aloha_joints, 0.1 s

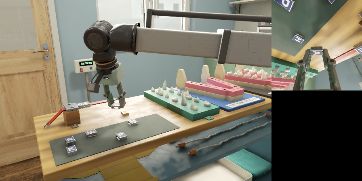R joints 39 96 154 186 -19 -99 -82, 611 -550 73, -25 -22 -94, 65 -76 0, 29. Torso joints 592. Base. Camera 870 63 306, -46 -84 -28, -87 49 -4
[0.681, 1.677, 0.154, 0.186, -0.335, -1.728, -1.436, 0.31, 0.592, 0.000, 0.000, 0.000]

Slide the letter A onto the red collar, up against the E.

[0.770, 1.686, 0.168, 0.199, -0.314, -1.840, -1.149, 0.00, 0.592, 0.000, 0.000, 0.000]
